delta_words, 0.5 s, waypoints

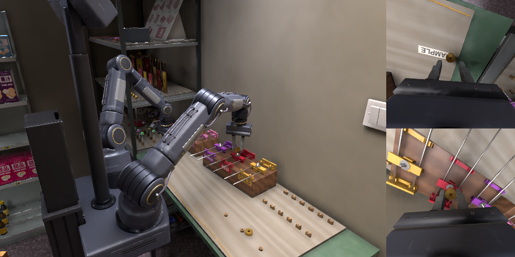R 200 562 1141, 0 100 0, -94 0 34, 27. L -156 649 1351, 0 100 0, -64 0 77, 42. Base. Camera 1522, -1 37 93, 100 2 0

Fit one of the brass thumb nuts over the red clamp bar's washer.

R right 1 down 11 tipright 1 close 27 L right 0
